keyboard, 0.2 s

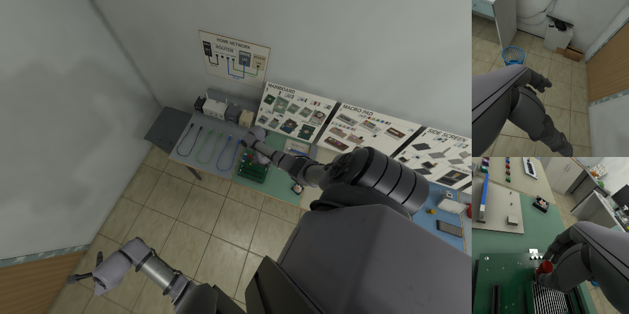R 174 921 331, -1 100 -1, 54 0 -84, 27, tips 15 26 125, 22 67 125, 5 68 125, -11 40 65, -27 37 59. L -513 709 -183, -70 64 30, 2 -41 91, 96, tips 15 12 123, 26 -105 124, 5 -106 125, -16 -106 122, -40 -102 103. Base. Camera 991, 0 93 36, 100 0 0

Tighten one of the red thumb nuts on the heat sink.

R> q1 x1
